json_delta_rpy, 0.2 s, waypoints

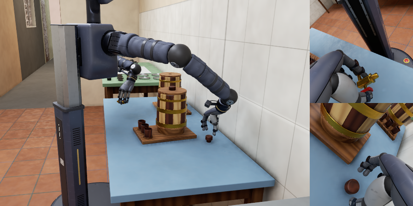R 379 -530 63, 1 0 -100, 24 97 0, 56, tips 15 11 124, 24 82 125, 6 82 125, -10 40 66, -22 39 60. L 268 85 95, -8 14 -99, 87 50 0, 35, tips 15 -18 125, 21 -59 126, 4 -76 125, -12 -52 120, -28 -62 109. Base. Camera -647 -1336 559, 62 74 -27, 77 -64 2

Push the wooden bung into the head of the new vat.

{"right": {"position": {"x": 0.0, "y": 1.2, "z": -0.3}, "rotation": {"roll": -0.1, "pitch": 0.0, "yaw": 0.0}, "grip": 0.57, "thumb": {"thumb_x": 0.0, "thumb_y": 1.5, "thumb_z": 0.0}, "index": {"index_x": -0.5, "index_y": -1.4, "index_z": 0.0}, "middle": {"middle_x": 0.0, "middle_y": -1.5, "middle_z": 0.0}, "ring": {"ring_x": -0.1, "ring_y": 0.0, "ring_z": -0.1}, "little": {"little_x": 1.0, "little_y": 0.1, "little_z": 0.0}}, "left": {"position": {"x": 0.1, "y": 0.1, "z": 0.2}, "grip": 0.21, "thumb": {"thumb_x": 1.5, "thumb_y": -22.7, "thumb_z": -4.9}, "index": {"index_x": -1.5, "index_y": 13.2, "index_z": -4.3}, "middle": {"middle_x": 0.3, "middle_y": 8.8, "middle_z": -2.1}, "ring": {"ring_x": 0.0, "ring_y": -0.4, "ring_z": -0.2}, "little": {"little_x": 0.1, "little_y": 0.1, "little_z": 0.0}}}
